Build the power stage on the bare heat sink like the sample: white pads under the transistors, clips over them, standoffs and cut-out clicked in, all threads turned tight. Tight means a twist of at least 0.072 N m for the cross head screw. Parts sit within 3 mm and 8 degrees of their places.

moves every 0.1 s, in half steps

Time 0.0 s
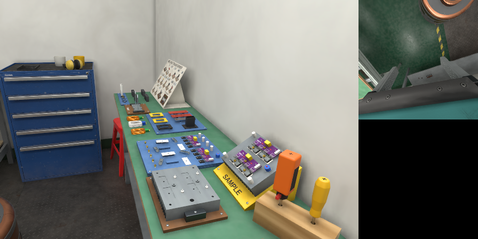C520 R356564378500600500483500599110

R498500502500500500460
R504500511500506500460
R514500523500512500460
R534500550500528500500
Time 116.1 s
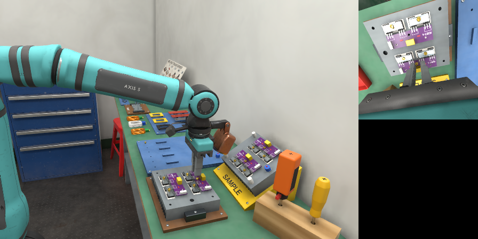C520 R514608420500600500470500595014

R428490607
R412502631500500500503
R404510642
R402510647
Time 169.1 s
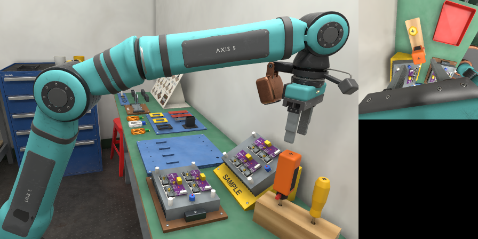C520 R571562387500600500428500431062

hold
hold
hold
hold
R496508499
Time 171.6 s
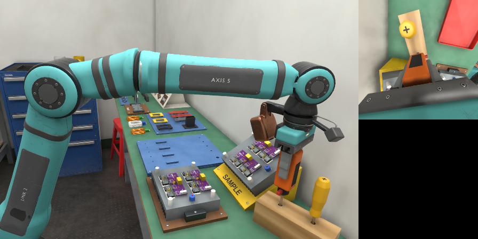C520 R570585387500600500426500432042

R496394499
R492390500
R464418513
R427454526
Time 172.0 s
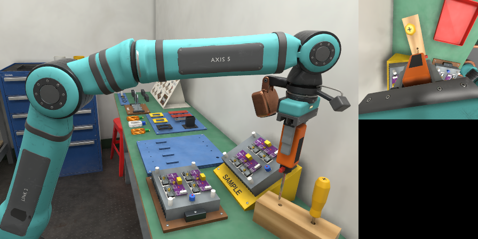C520 R567570388500600500426500432042

R387482540
R362494550
R352500554
R348504556
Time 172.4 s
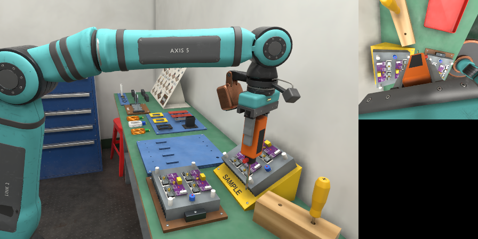C520 R545569397500600500426500432042

R348504556
R349504554
R365504550
R387504540
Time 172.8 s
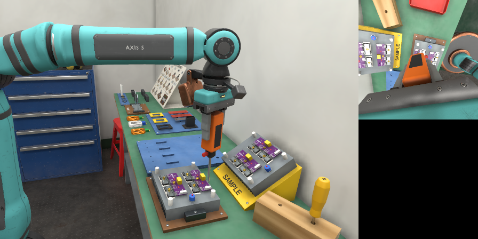C520 R520571406501600500426500432042

R425510526
R457516515
hold
R493504502
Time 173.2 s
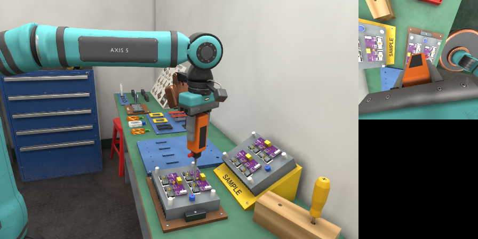C520 R513574409500600500426500432042

hold
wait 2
R497500497
R497506497
R497512497
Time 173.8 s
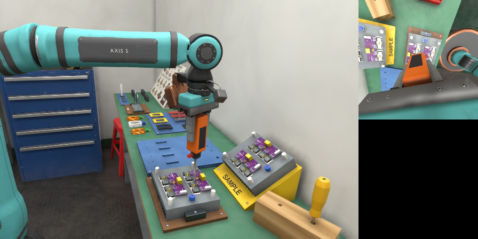C520 R513574409500600500426500432042

R499514499
R499512499
R499510499
R499512499
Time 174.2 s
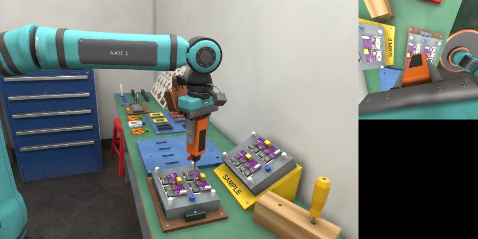C520 R513576408500600500426500432042

hold
hold
hold
R499512499
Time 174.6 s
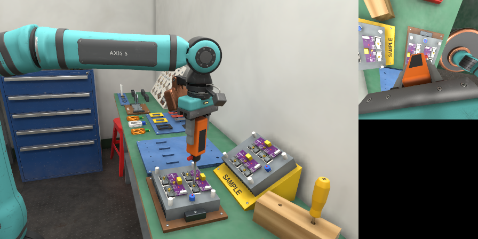C520 R513576409500600500426501432042

hold
R499512499
hold
R499512499
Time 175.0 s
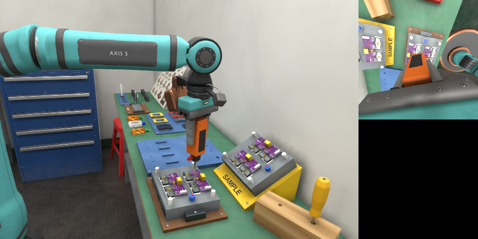C520 R513576409500600500426501432042

hold
R499512499
hold
R499512499
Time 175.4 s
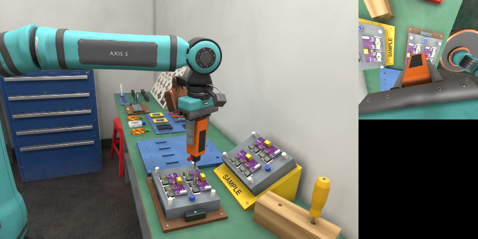C520 R513576409500600500426500432042

hold
hold
R499512499
hold
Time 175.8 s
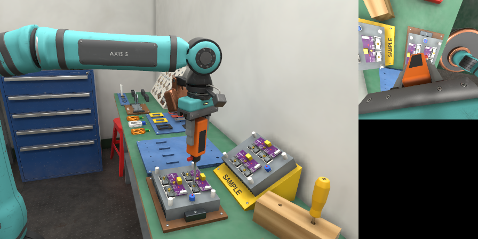C520 R513577409500600500426500432042

hold
hold
hold
hold
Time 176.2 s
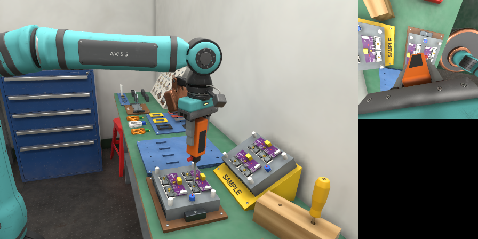C520 R513577409500600500426500432042

hold
hold
hold
hold
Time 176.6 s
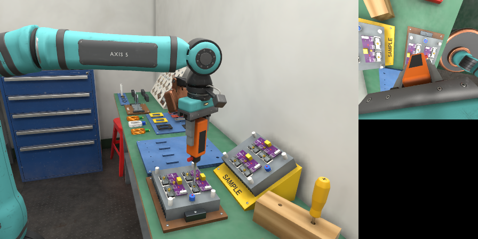C520 R513577409500600500427500432042

hold
hold
hold
hold
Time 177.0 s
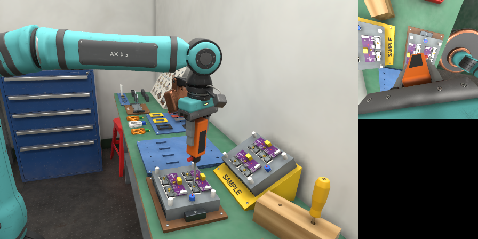C520 R513577409500600500427500431042

hold
hold
hold
hold
